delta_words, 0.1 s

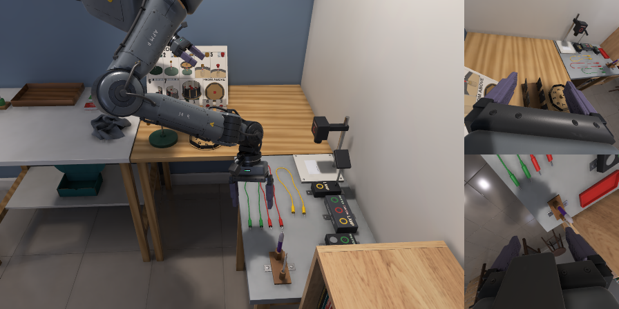R 73 719 689, 10 92 -39, 94 -22 -27, 94. L -144 603 1460, 80 52 -28, -27 -10 -96, 94. Base. Camera 897, 1 62 79, 100 -2 0

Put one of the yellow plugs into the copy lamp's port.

R near 1 tipaway 0 L near 1 B528516561
